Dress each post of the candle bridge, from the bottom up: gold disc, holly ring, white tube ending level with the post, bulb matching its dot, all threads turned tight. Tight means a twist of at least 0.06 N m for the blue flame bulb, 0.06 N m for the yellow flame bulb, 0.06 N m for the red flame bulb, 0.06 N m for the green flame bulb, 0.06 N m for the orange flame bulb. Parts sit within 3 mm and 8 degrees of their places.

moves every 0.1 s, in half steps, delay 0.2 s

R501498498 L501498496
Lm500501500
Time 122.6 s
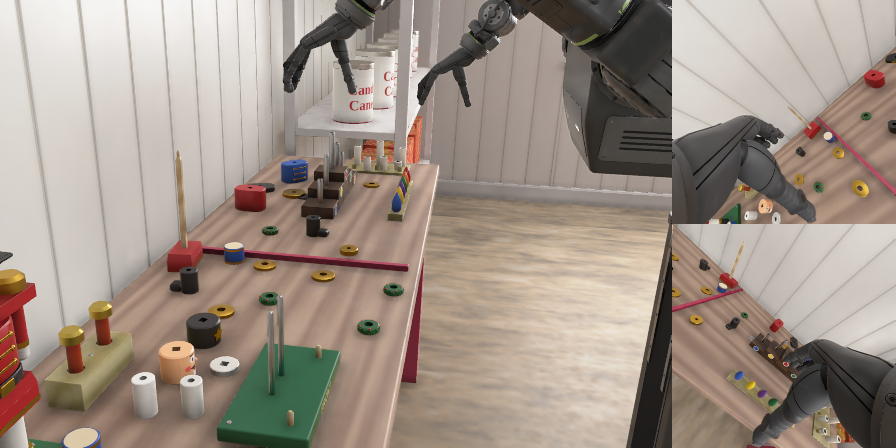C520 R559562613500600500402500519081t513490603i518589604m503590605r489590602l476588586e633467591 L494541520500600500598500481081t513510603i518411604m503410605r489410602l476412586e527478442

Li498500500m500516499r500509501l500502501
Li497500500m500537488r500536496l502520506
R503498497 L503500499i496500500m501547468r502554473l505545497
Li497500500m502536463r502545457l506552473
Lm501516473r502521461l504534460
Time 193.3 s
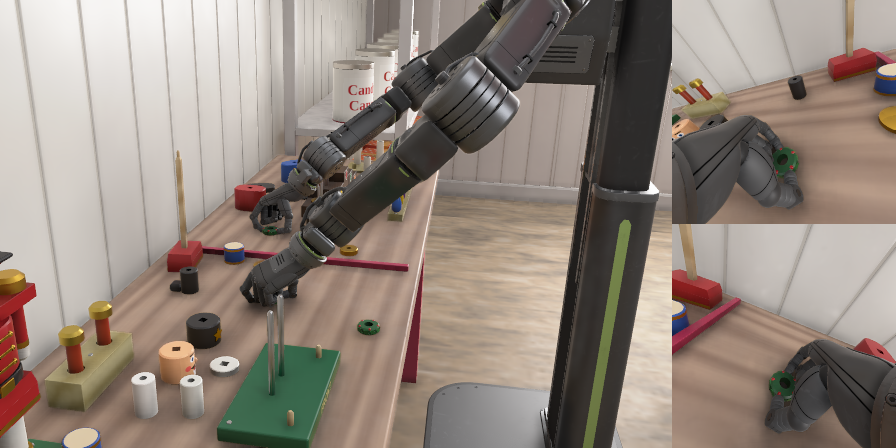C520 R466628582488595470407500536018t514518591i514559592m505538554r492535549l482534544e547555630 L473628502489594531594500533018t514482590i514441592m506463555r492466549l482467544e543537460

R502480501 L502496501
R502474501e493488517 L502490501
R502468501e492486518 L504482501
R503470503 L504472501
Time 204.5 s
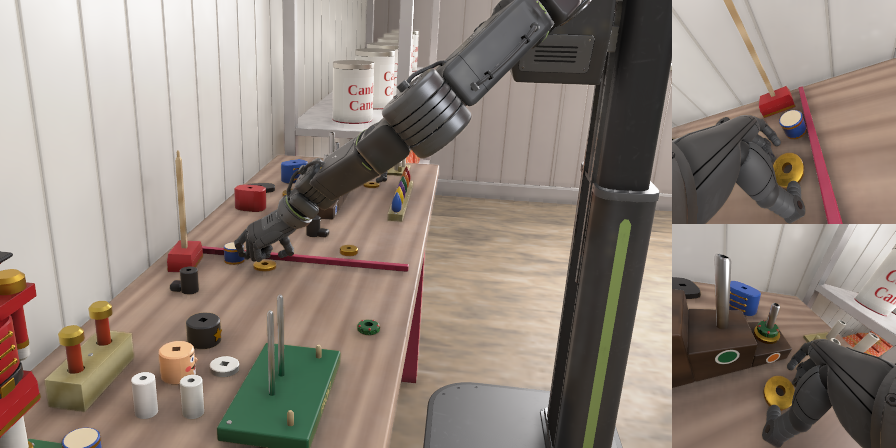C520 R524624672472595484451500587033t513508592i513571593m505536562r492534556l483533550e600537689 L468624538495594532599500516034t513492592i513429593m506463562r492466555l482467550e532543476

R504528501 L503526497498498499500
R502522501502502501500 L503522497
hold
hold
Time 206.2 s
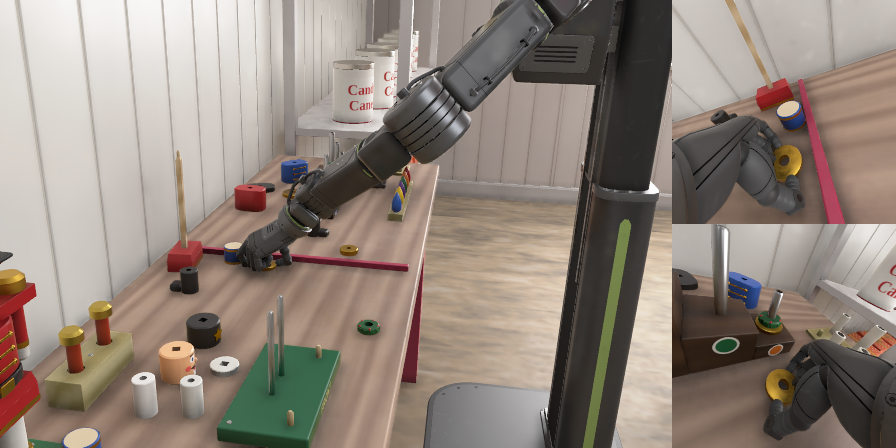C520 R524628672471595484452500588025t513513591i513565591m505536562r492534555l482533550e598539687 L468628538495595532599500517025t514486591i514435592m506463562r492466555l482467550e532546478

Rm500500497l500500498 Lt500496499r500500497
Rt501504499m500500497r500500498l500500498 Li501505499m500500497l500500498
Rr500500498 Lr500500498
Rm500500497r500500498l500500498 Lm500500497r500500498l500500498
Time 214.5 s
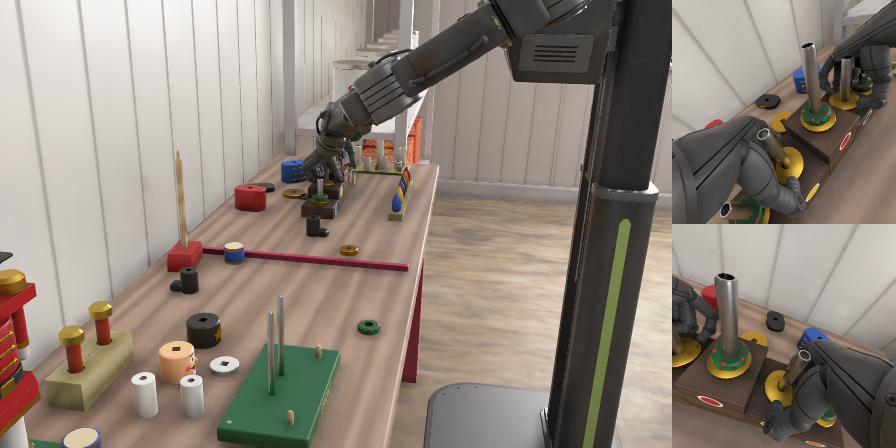C520 R501613662496593464407510535029t513511591i513567591m505538555r491535548l482535544e587532689 L495613631527594523585488449029t513489592i513433591m506463554r491464548l482465544e523545540

R502376494m500500505l501498504 L491456425499492502500m500500505r500500503
R502362494m500500504r500500503 L487466403499488502500m500500504r500502503l500500503
R506366481r500500502l501499502 L486476393499484502500r500502503l500500501e481494397
R512382462500496500500r500500502l500500502 L488486389499484502500m500500502r500501503l501500501e487494397
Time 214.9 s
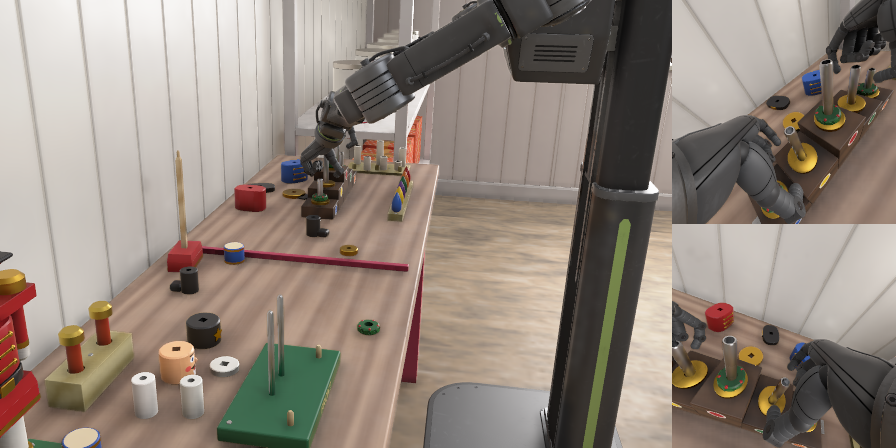C520 R501595662496593464407510535034t513507593i512571593m505537561r492534553l482533548e590523693 L493607621525594523587489452037t512494595i512427595m506463560r491465552l481466548e518543528

R522418432500494500500 L486490386497482501500
R531462403501490503500 L486492386497482501500
R537502380501488503500r500499501 L486492386497482501500l500501501
R540528370501486504500 L486492388499482502500
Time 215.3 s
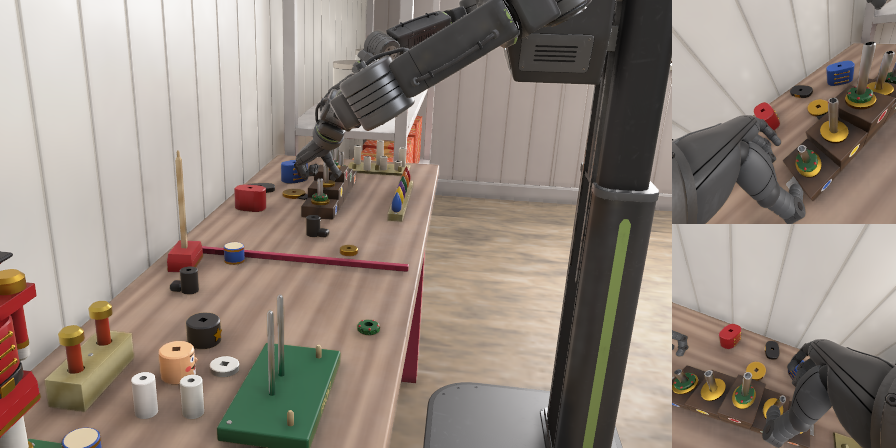C520 R503580656496593465406509534034t513507593i512571593m505537562r492534555l482533550e593517695 L491605605521594525591490460037t512494595i512427595m506463562r491466555l482466549e517543514

R539538367501486504500 L486492386499484502500e514486406
R541542366501486504500 L486494386499484502500e517480409
R541544366501484503500 L485492390497484501500
R541544366501484503500e454570462 L486494394497486501500
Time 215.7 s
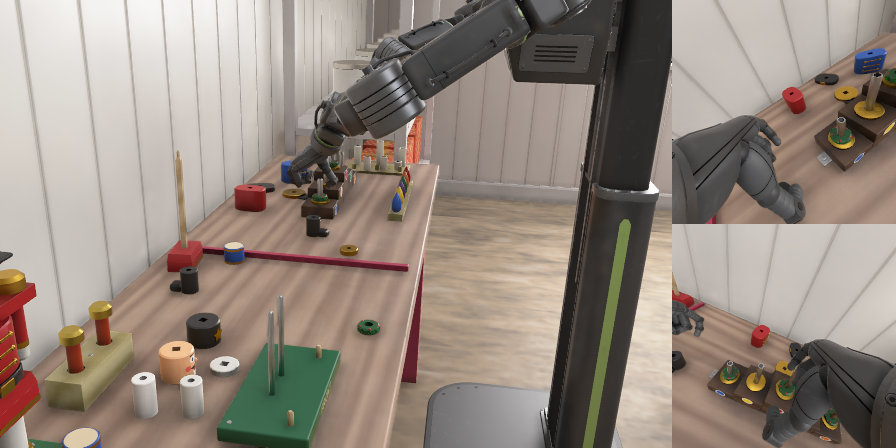C520 R510585633497594465404507526034t513507593i512571593m505537562r492534556l482533550e589525692 L489604585517595527595491470037t512494595i512427595m506463562r491466555l482467550e520541494

R541546368501484503500e452574455 L489494410497488501500
R540548370503486505500 L492494428499492502500
R538556376503486505500 L495496452500494500500
R536570388501488504500
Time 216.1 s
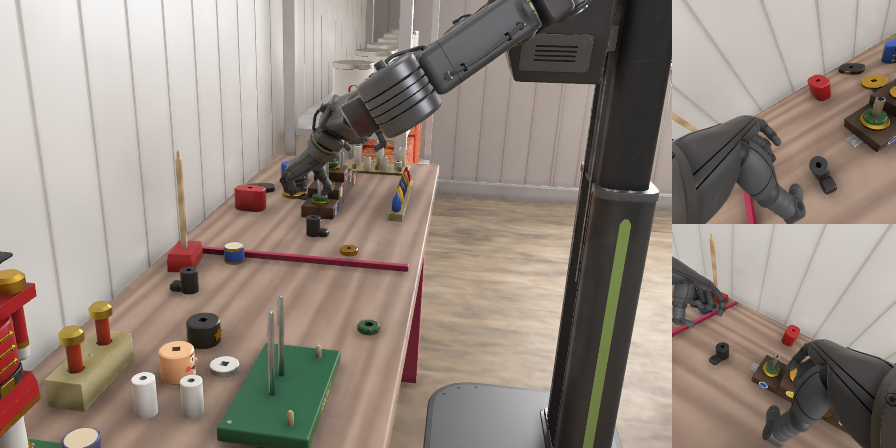C520 R517593611499594466402505517034t513507593i512571593m505537562r492533556l482533550e581537685 L486603569514595527597492478037t512494595i512427595m506463562r491466555l482467550e524538482

R528576412
R520574444499494502500
R511556472 L502498501
hold
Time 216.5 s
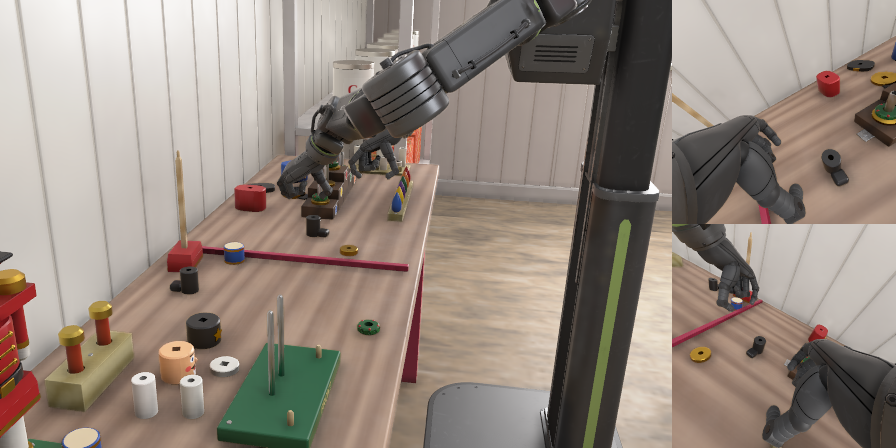C520 R522605595499594467401503512034t513507593i512571593m505537562r492533556l482533550e578550675 L486603566514595527597491479037t512494595i512427595m506463562r491466555l482467550e525537480

R503514497500500500500
hold
hold
hold
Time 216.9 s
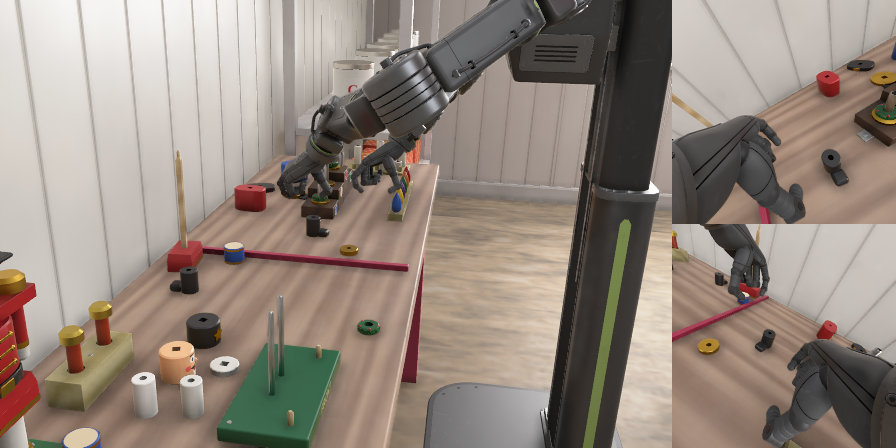C520 R522609594499594467401503511034t513507593i512571593m505537562r492533556l482533550e579552673 L486602566514595527597491479037t512494595i512427595m506463562r491466555l482467550e525537480

hold
hold
R501498503
L502498501
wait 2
L502500501
hold
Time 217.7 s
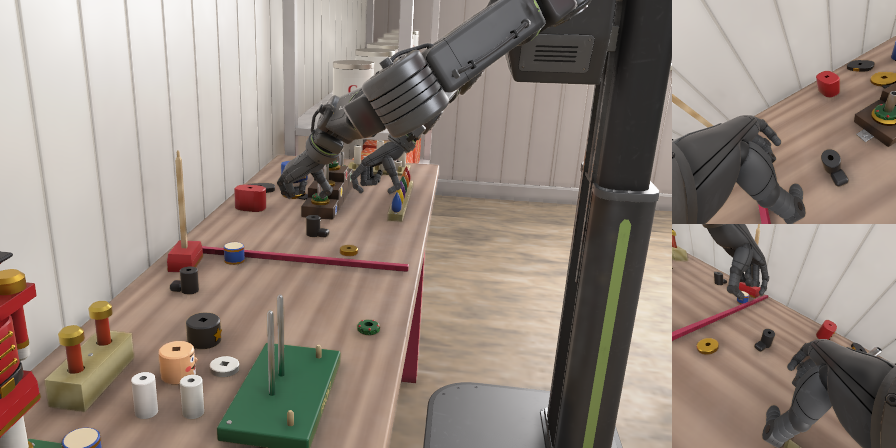C520 R522609594499594467401503511034t513507593i512571593m505537562r492533556l482533550e579552673 L486602566514595527597491479037t512494595i512427595m506463562r491466555l482467550e525537480

hold
B500502500
L502498501 B500509500
B500520500
B501531499
B501541499
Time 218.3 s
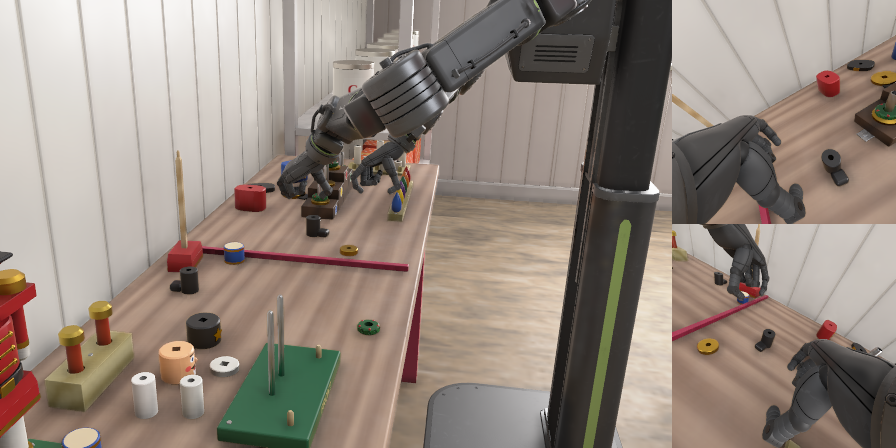C520 R522609594499594466401503511034t513507593i512571593m505537562r492533556l482533550e579552672 L486602566514595527597491479037t512494595i512427595m506463562r491466555l482467550e524537479

B501550499
B500558499
B501564499
B501567499
